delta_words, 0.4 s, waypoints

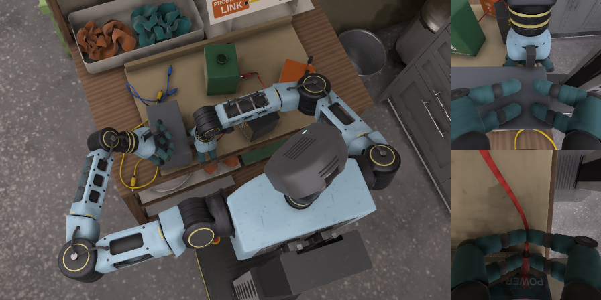R 18 1372 476, -6 100 -1, 33 0 -95, 0, tips 19 -5 109, 19 6 109, -19 11 108, -19 -12 108. L -72 1269 455, 75 62 22, 28 0 -96, 12, tips 19 14 109, 19 -14 109, -19 -14 110, -19 14 110. Base. Camera 2285, 6 94 33, 100 -7 0

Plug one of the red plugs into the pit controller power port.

R right 0 tipaway 0 open 27t500484501i500515501m500511501r500490501 L down 2 tipright 1 open 1t500500500i500500500m500500502r500499503 B500500500
